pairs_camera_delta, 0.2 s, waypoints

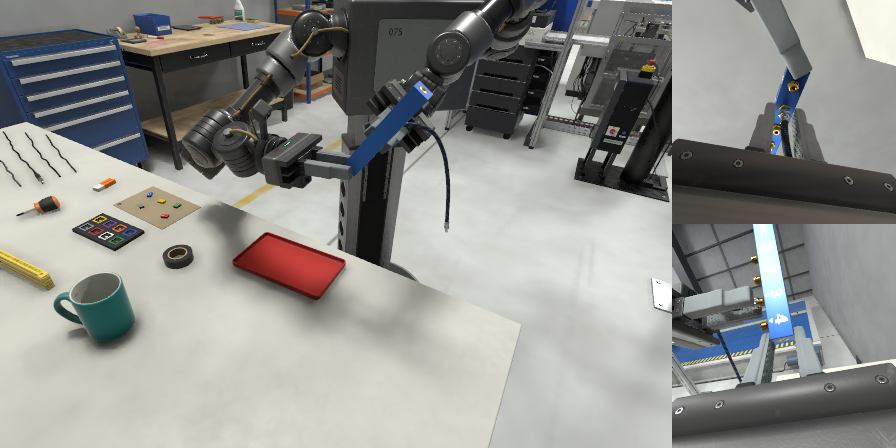R 19 -86 580, 89 21 -41, -45 53 -72, 24. L 66 -129 568, -45 53 -71, 66 74 13, 21. Camera 560, 3 -82 -57

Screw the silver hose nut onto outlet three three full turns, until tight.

R: position x=+0 y=-1 z=+0 rotation rx=-0.2 ry=+0.1 rz=-0.2 grip=-24 | L: position x=+0 y=+0 z=+1 rotation rx=+9.2 ry=-10.7 rz=+15.0
